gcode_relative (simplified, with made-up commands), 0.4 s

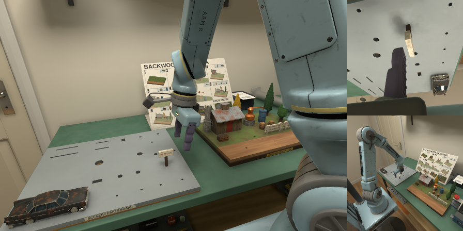R 406 104 116, 0 18 -98, -100 -1 0, 63. Base. Camera -37 245 370, 88 -26 -39, -29 -96 -3

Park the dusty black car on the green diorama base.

G91 G1 X-11.0 Y95.5 Z-0.4 A0.5 B0.0 C-0.1 S63.0
